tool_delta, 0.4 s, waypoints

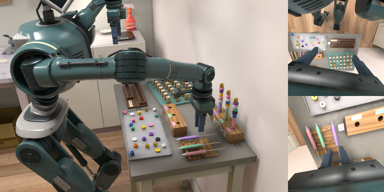R 168 610 896, -3 100 -2, -17 1 99, 25. L -134 353 1209, 0 100 0, 3 0 100, 110. Base. Camera 1478, -3 47 88, 100 6 0

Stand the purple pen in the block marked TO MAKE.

R500503544499500500500 B500500500
